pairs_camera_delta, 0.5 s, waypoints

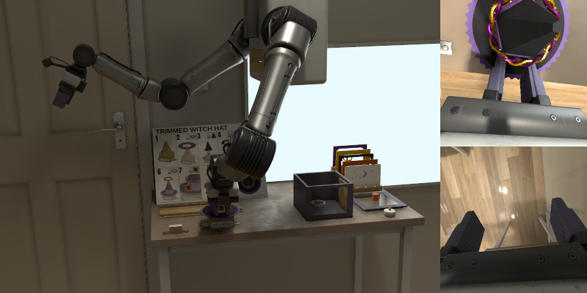R -532 -152 1672, -47 87 14, -12 -22 97, 94. L 5 198 1580, -2 81 59, 99 -5 11, 24. Base. Camera 628, -3 -97 -23

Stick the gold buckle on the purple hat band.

R: position x=+0 y=+0 z=+1 | L: position x=+0 y=+0 z=-1 rotation rx=+0.1 ry=+0.0 rz=+0.0 grip=+12 | base forward=+0 left=+0 turn_left=+0.0
